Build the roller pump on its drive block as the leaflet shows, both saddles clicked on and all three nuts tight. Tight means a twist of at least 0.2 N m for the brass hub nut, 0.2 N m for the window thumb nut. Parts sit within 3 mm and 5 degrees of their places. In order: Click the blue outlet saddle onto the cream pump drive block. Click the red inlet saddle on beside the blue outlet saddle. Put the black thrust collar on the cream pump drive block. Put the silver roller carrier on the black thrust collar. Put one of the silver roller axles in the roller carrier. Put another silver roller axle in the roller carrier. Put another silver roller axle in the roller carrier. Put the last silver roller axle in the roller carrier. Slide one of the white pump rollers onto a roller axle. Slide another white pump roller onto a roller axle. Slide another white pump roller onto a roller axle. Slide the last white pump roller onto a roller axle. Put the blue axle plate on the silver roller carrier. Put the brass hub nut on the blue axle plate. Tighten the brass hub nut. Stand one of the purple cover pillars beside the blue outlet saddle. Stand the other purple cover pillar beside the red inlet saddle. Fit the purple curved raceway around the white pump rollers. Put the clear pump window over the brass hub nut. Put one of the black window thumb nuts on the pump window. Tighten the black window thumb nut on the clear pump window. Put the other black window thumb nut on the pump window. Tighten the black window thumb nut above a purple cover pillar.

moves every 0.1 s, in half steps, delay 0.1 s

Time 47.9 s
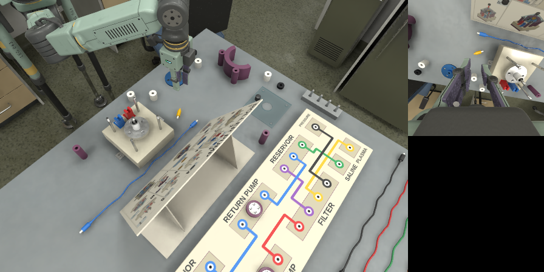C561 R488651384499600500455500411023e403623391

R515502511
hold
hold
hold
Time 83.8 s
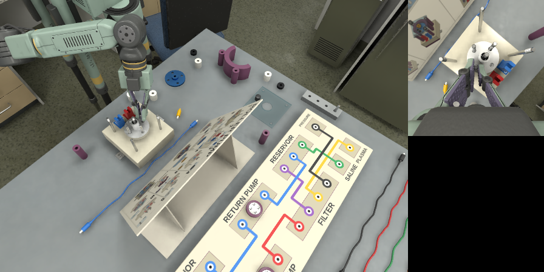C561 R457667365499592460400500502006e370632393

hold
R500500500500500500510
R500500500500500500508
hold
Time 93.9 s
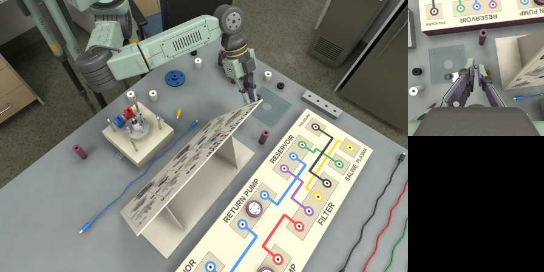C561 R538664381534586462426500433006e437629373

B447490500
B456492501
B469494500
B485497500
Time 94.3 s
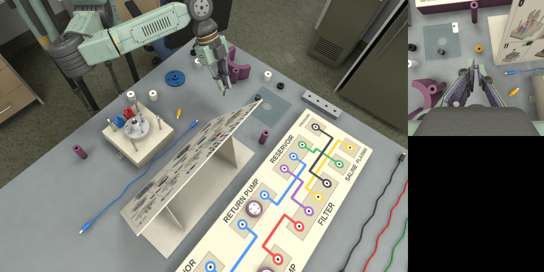C561 R520664392535586462426500433006e417629384

hold
hold
hold
hold
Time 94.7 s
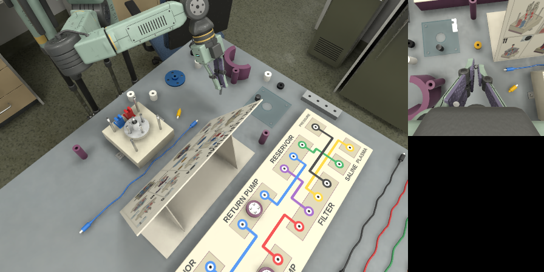C561 R518664393534586462426500433006e413629386

hold
hold
R482496492
R461488484500502500500
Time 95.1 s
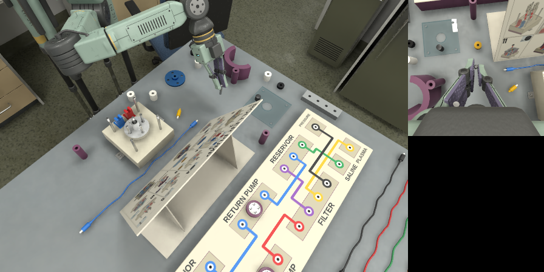C561 R518664393534586462426500433006e414629386

R435480473
R414474464500504500500
R401472461501506502500
R399472460501506502500
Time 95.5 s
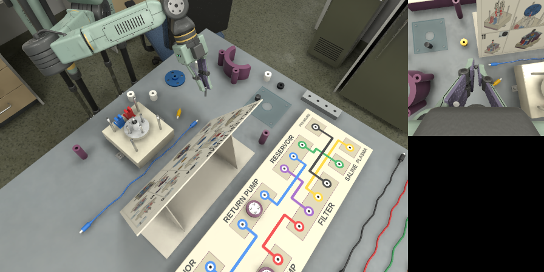C561 R505660388534586461425500434006e400628385

R401472459
R401472459500504500500e410518511
R401472459501506502500
R398472458501506502500
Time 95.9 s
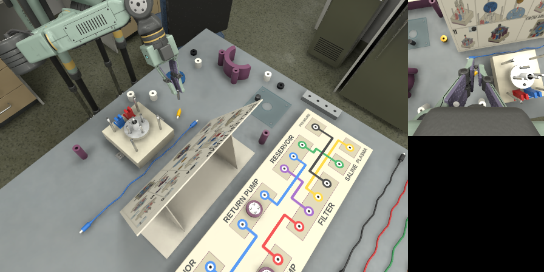C561 R481653378533586460423500437006e380631387

R399472460
R401476459500504500500
R397486456500506500500
R403502460501506502500
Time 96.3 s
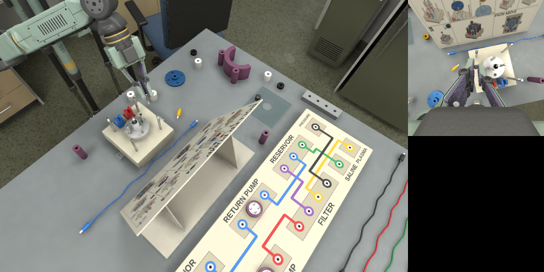C561 R460648369532586459421500439006e361635392

R425534470
R456560482500502500500
R481558491
R495540498
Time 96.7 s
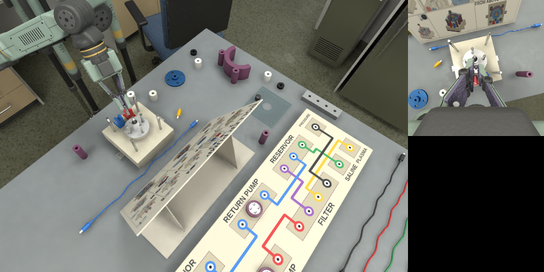C561 R446656364531586459419500441006e348644398

R501518502
hold
hold
hold
hold
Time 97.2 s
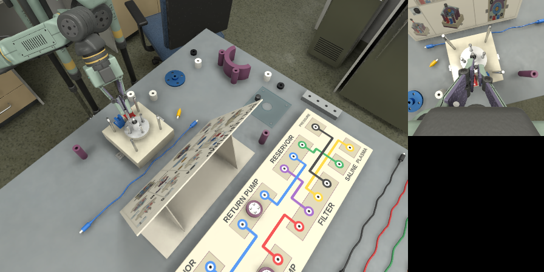C561 R445660364530586459419500441006e346647398

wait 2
R500512500
R502522499
R500526500498502501500
R500524500
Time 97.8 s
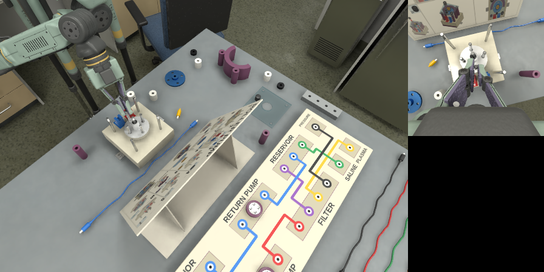C561 R446662364531586459419500441006e346648398

R500522500500500500500
R500516500
R500510500
hold
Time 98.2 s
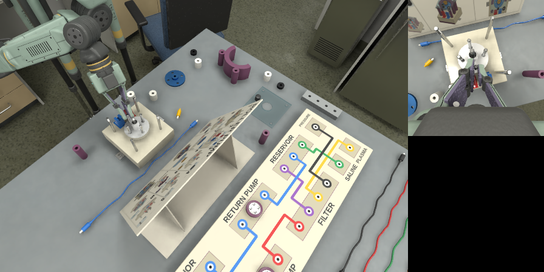C561 R446667364530586458419500441006e345651399

hold
R500502500500500500510
R500500500500500500508
hold
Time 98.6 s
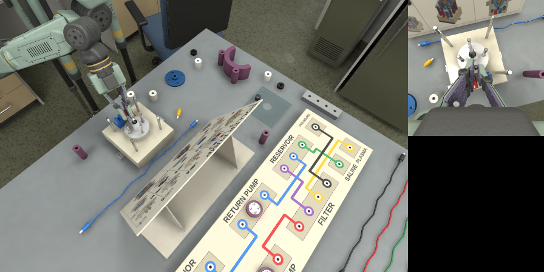C561 R446667364530586458419500441008e345651399

hold
hold
R500500500
hold
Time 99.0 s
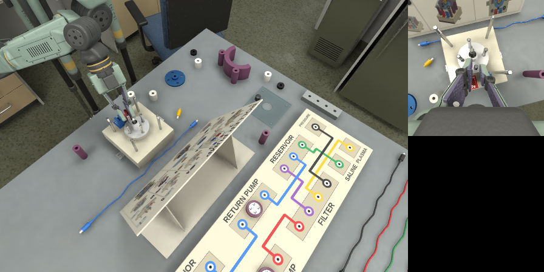C561 R446667364530586458419500441015e345651399

hold
hold
hold
hold
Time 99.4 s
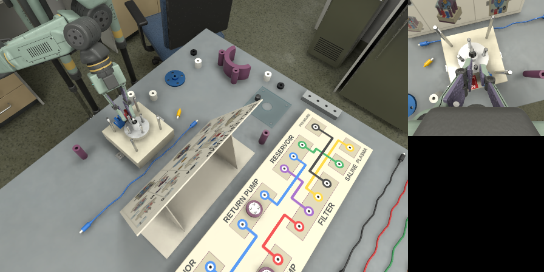C561 R446667364530586458419500441015e345651399

R500482500
R503462503
R522448512503500501500
R547450526503500503530
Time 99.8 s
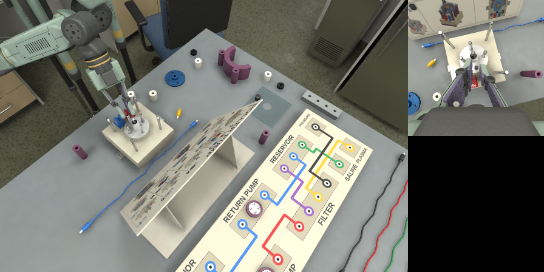C561 R446663364530586458419500441015e346649398

R574474539506502504500e573454463
R591498547507502506500
R596512549507502506500
R597514551506500504500
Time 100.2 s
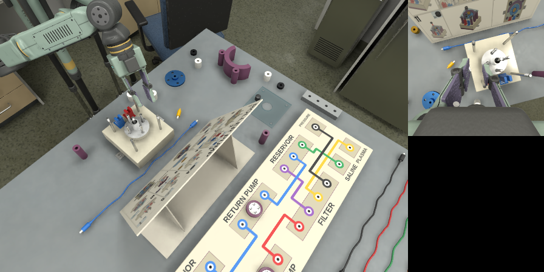C561 R463657373526589462418500442031e361638391

R597512551508500503500
R597512551508502503500
R598514553508502503500
R598514553508500503500
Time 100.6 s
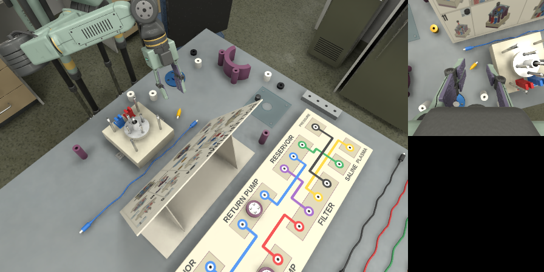C561 R483660383523591467418500443045e382631386

R597514551508500503500
R598514553506500504500
R598512553506500504500
R599512552508500503500
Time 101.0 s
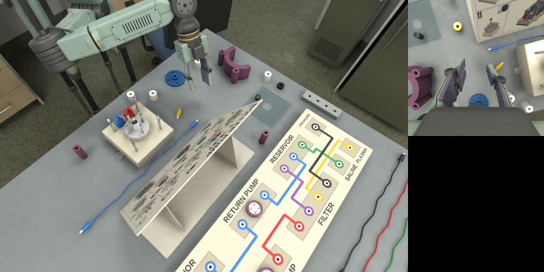C561 R504663395519594471417500444045e405627386

R597512551508502503500
R597514551508502503500
R599514552506500504500
R599514550506500504500e606516543
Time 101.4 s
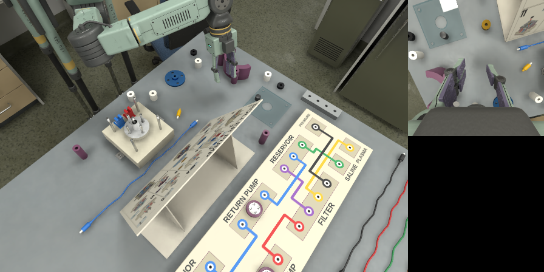C561 R525666406515596477416500445045e429626392

R599512552508500503500
R597514551508502503500
R597514551506502504500
R596514549506500504500
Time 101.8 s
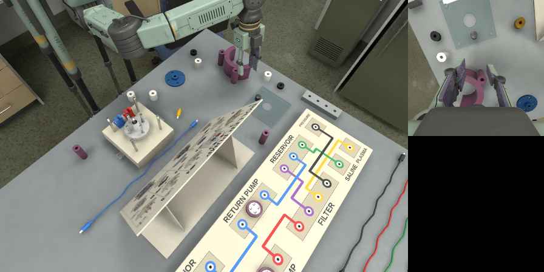C561 R546669417511598482416499446045e452629403

R589516543505500502500
R578518537504500500500
R553522524504500500500
R530522509
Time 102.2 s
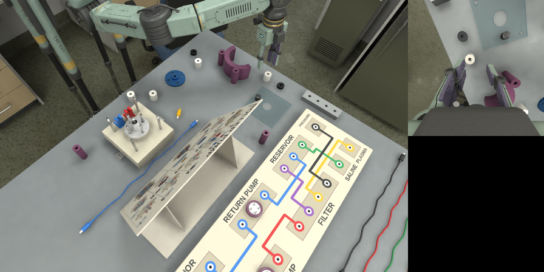C561 R564672426508599486416499446045e470632421

R513514499
hold
hold
hold
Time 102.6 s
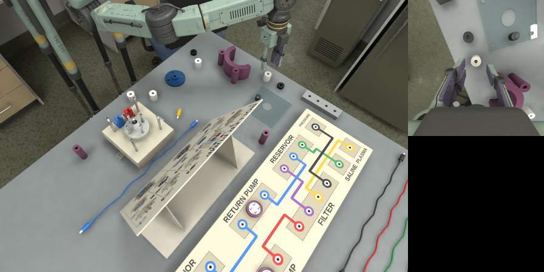C561 R566674427508599487416500446045e474634425

hold
hold
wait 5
R501514497
R503528497
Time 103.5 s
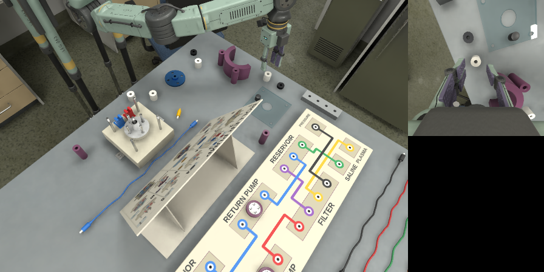C561 R566674427509599487416500446045e474634425

R504542494
R504548494
R504540494
R503528497
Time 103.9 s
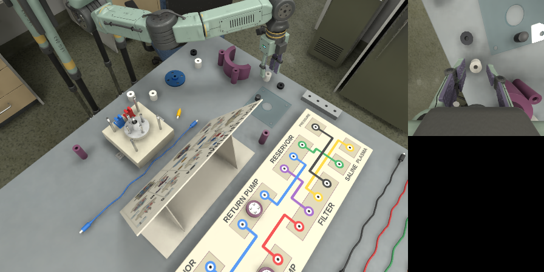C561 R567684425508599487416500446045e474638423

R502512499
hold
hold
R500500500500500500460
R500500500500500500460
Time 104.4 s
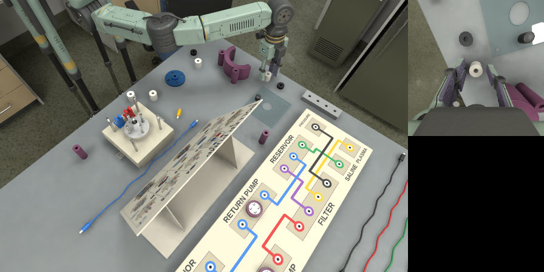C561 R567686425508599487416500446045e474640422

R500500500500500500460
R500500500500500500460
hold
hold
